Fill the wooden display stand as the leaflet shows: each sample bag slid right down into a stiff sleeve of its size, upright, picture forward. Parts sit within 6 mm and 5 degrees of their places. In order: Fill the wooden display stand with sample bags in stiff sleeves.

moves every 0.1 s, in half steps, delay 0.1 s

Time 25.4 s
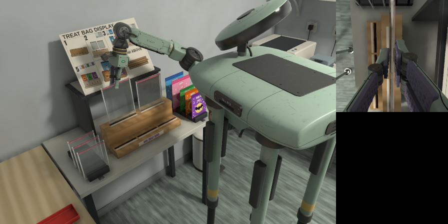C531 R431630527475595480437500577007e522617559

R499504502
R497504501
R497504501
R499502502
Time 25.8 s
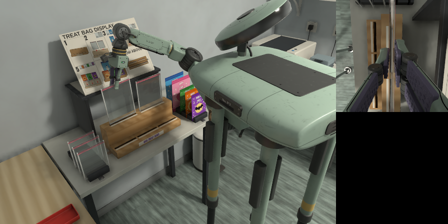C531 R431631527477595480436500577007e521618559

R501500498
R502500494
hold
R498502499
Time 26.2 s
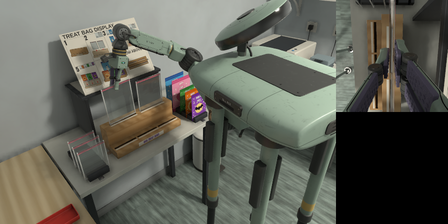C531 R431632526476595480436500577007e522618559

R500508504497500503500
R506516507496500505500
R508522507496500505500
R505526504
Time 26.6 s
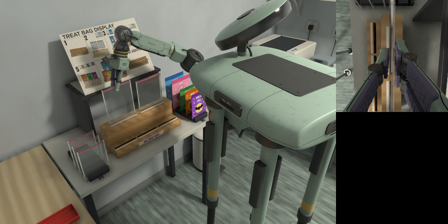C531 R432635527474594478436500577007e524621561

R502524501
R502516501
R502506501
R500502500
